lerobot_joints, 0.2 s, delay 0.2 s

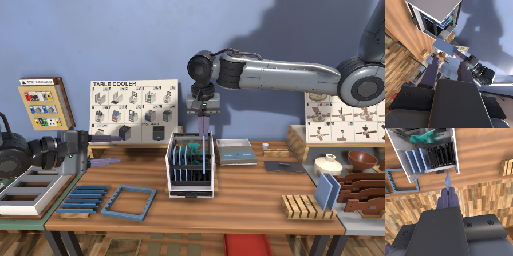R joints 5 2 -39 96 -1 -98 75, 391 -25 295, 7 -6 -100, -58 -81 1, 4. L joints 16 54 -45 77 -49 41 114, 404 246 323, 15 -92 -35, 33 -29 90, 44. Torso joints 772. Base. Camera -100 330 608, 76 -48 -44, -55 -83 -3
{"right_j1.pos": 5.2, "right_j2.pos": 2.5, "right_j3.pos": -38.7, "right_j4.pos": 96.2, "right_j5.pos": -1.2, "right_j6.pos": -97.6, "right_j7.pos": 75.4, "right_grip.pos": 4, "left_j1.pos": 15.8, "left_j2.pos": 54.2, "left_j3.pos": -44.6, "left_j4.pos": 77.1, "left_j5.pos": -49.3, "left_j6.pos": 40.9, "left_j7.pos": 114.1, "left_grip.pos": 47, "t1.pos": 772.0, "forward.pos": 0.0, "left.pos": 0.0, "turn_left.pos": 0.0}

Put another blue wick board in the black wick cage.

{"right_j1.pos": 12.6, "right_j2.pos": -2.7, "right_j3.pos": -28.0, "right_j4.pos": 83.1, "right_j5.pos": -3.2, "right_j6.pos": -93.6, "right_j7.pos": 66.5, "right_grip.pos": 0, "left_j1.pos": 15.8, "left_j2.pos": 54.2, "left_j3.pos": -44.6, "left_j4.pos": 77.1, "left_j5.pos": -49.4, "left_j6.pos": 40.9, "left_j7.pos": 114.0, "left_grip.pos": 47, "t1.pos": 771.9, "forward.pos": 0.1, "left.pos": 0.0, "turn_left.pos": 0.0}
